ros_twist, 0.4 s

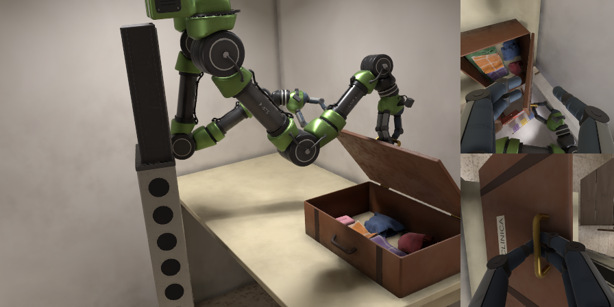R 598 -194 364, -22 -34 -91, -90 -28 32, 0, tips 0 -5 143, 12 6 146, -12 0 144. L 495 104 379, 63 -50 -60, 75 19 63, 50, tips 0 34 145, 12 -33 147, -12 -32 146. Base. Camera -102 -1435 815, 15 94 -31, 98 -19 -9

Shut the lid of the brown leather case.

right_twist: {linear: {x: -0.075, y: -0.018, z: -0.052}, angular: {x: 0.05, y: -0.15, z: 0.00}}
right_gripper: {position: 0.001}
right_thumb: {thumb_x: 0.000, thumb_y: 0.000, thumb_z: 0.000}
right_index: {index_x: 0.000, index_y: 0.000, index_z: 0.000}
right_middle: {middle_x: 0.000, middle_y: 0.000, middle_z: 0.000}
left_twist: {linear: {x: 0.000, y: 0.000, z: 0.000}, angular: {x: 0.00, y: 0.00, z: 0.00}}
left_gripper: {position: 0.050}
left_thumb: {thumb_x: 0.000, thumb_y: 0.000, thumb_z: 0.000}
left_index: {index_x: 0.000, index_y: 0.000, index_z: 0.000}
left_middle: {middle_x: 0.000, middle_y: 0.000, middle_z: 0.000}
cmd_vel: {linear: {x: 0.000, y: 0.000}, angular: {z: 0.000}}
